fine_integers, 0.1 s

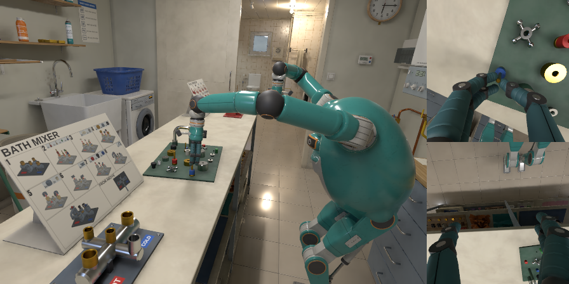R 345 -238 201, 0 -1 -100, 4 100 -1, 126, tips 0 -75 146, 12 74 147, -12 74 147. L 653 247 73, 2 13 -99, 35 -93 -11, 0, tips 0 10 145, 12 -8 147, -12 -5 146. Base. Camera 381 1203 501, 19 -93 -33, -98 -21 5
34522,-23845,20107,572,31386,-188,12610,0,-7489,14559,1151,7365,14673,-1152,7365,14673,65298,24718,7251,-29681,-5388,-693,0,0,1013,14482,1151,-805,14681,-1152,-542,14580,0,0,0

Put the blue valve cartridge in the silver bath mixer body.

34514,-23846,20114,571,31384,-188,12610,0,-7487,14560,1151,7360,14675,-1151,7360,14675,65298,24718,7351,-29681,-5386,-694,0,0,639,14358,1152,-319,14491,-1151,-468,14572,0,0,0
